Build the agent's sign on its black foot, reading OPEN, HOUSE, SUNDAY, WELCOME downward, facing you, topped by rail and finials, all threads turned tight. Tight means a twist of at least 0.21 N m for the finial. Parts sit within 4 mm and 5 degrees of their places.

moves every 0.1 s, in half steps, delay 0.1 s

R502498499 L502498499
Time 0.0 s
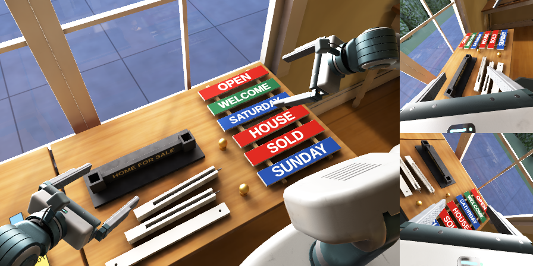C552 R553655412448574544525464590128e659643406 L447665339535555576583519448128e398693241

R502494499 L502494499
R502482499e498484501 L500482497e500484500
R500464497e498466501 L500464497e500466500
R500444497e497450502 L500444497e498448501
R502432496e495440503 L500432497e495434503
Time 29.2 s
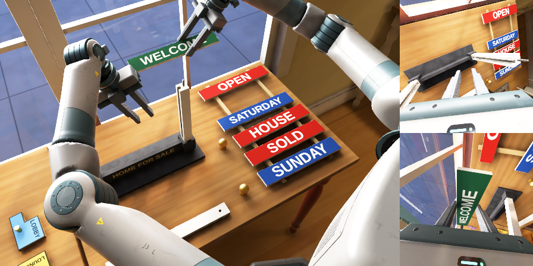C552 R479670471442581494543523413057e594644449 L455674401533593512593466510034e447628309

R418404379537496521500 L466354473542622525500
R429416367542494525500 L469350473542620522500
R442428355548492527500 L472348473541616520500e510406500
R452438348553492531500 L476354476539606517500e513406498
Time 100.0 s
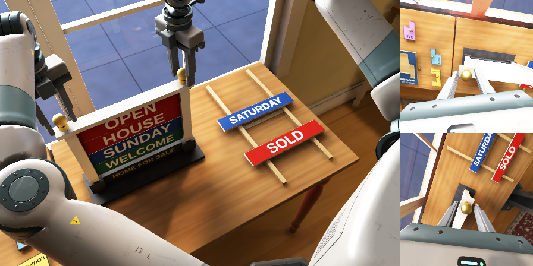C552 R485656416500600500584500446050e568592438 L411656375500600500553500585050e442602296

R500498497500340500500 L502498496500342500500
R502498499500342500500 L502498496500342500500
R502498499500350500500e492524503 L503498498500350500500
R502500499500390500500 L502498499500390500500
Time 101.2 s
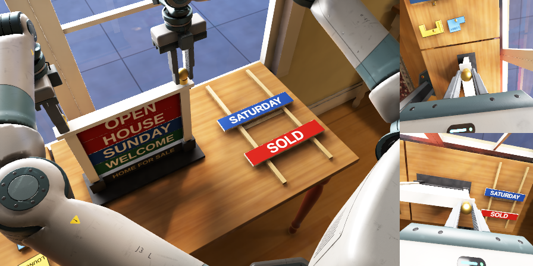C552 R485656416500600500593500536031e567597438 L411656375500600500464500593031e442601296

R502498499501650502500 L500498497500648500500
R502498496501656502500e500480493 L502498499500654500500
R500498497500658500500 L503498498500656500500
R500498497501658502500e500472490 L503498498500658500500
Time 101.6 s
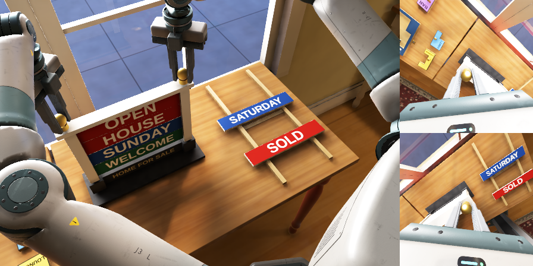C552 R485656416500600500590500456031e568593438 L411656375500600500544500590031e442602296

R502498499501660502500 L502498496500658500500
R502498499501660502500 L502498496500658500500
R502498499501660502500e498474490 L502498496500658500500
R502498499501660502500 L503498498500658500500
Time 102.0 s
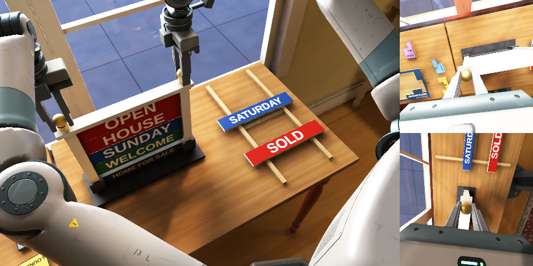C552 R485656416500600500524500403031e568589436 L411656375500600500597500525031e442603296

R502498499501660502500e497468485 L502498499500658500500
R502498499502660499500 L502498499500658500500
R502498499502660499500e495468482 L502498499500658500500
R502498499502660499500 L502498496500658500500
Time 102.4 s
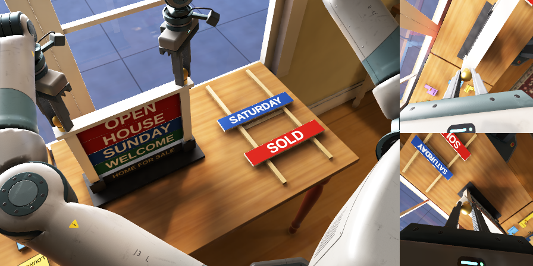C552 R485656416500600500441500419031e569584434 L411656375500600500582500443031e442604297

R502498499502660499500e496466481 L502498496500658500500
R502498499502658499500 L502498496500658500500
R503498498502658499500e491464477 L502498496500658500500
R503498498502660499500 L502498496500658500500
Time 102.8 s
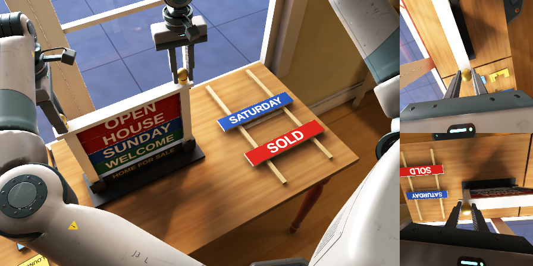C552 R485656416500600500400500492031e569578432 L411656375500600500511500401031e442604296

R503498498502652499500e492464474 L503498498500650500500
R503498500500612500500 L503498498500610500500
R502498499500564500500 L502498499498564501500
hold
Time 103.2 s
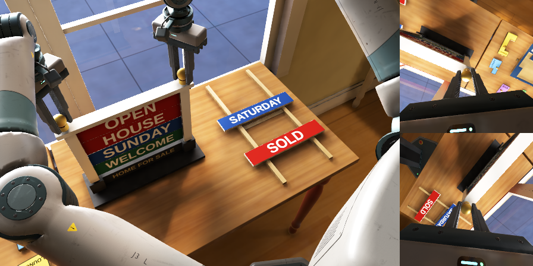C552 R485656416500600500417500556031e569573429 L411656375500600500447500415031e442605296

hold
hold
L502498496
R503498498500500500519 L502498496500500500520
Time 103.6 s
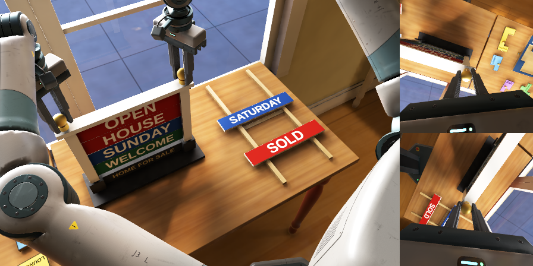C552 R485656416500600500419500559031e569573428 L411656375500600500444500417031e442605297

hold
hold
hold
R502498499500492500500 L503498498500492500500
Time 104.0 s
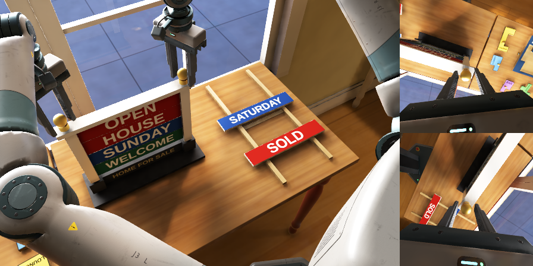C552 R485656416500600500419500559050e569573428 L411656375500600500444500417051e442605297

R502498499500452500500 L503498498500452500500
R502498499500406500500e492528513 L503498498500406500500
R502498499500368500500 L502498499498370501500
R502498499500350500500 L502498499498354501500
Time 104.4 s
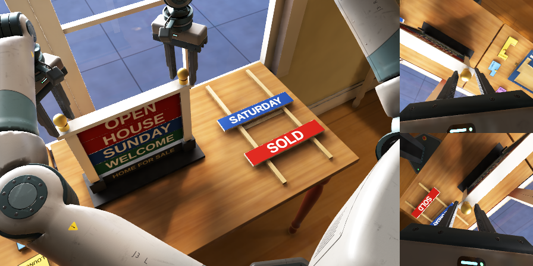C552 R485656416500600500403500524050e569576430 L411656375500600500479500402051e442605297

R502498499500344500500e492542520 L503498498500346500500
R502498499500342500500 L503498498500344500500
R502498499500342500500 L502498496501342502500
R502500496500340500500e490540514 L502498496500342500500
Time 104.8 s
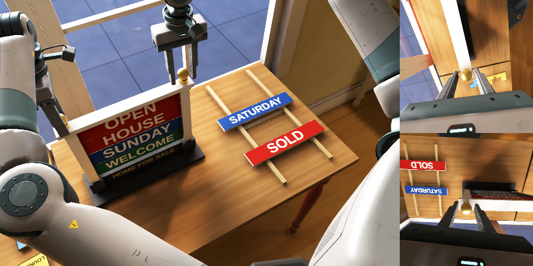C552 R485656416500600500418500442050e569582434 L411656375500600500559500420051e442604297

R502498499500340500500 L502498496500342500500
R502498499500340500500e491532509 L503498498500342500500
R502498499500342500500 L503498498500342500500e505492511
R503498498500342500500 L503498498500342500500
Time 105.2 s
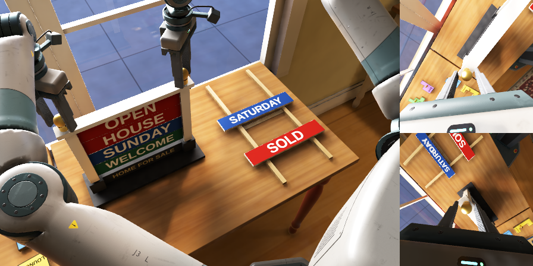C552 R485656416500600500492500400050e569587436 L411656375501600500600499493051e442604296

R503498498500340500500 L502498499500342500500
R502498496500340500500e490532507 L502498499501342502500
R500498497500340500500 L502498499498342501500
R500498497501340502500 L502498496498342501500
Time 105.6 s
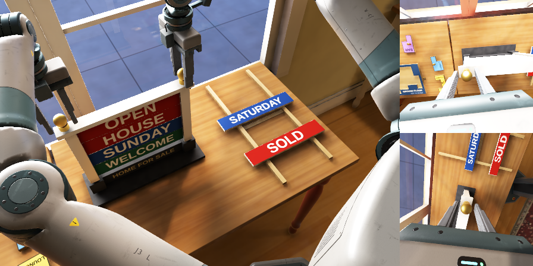C552 R485656416500600500571500429050e568592437 L411656375500600500570500571051e442602296

R502498499500340500500e492528506 L502498496500342500500
R502500499500340500500 L502498496500342500500
R502498499500342500500e490522502 L503498498500342500500
R500498497500350500500 L503498498500350500500
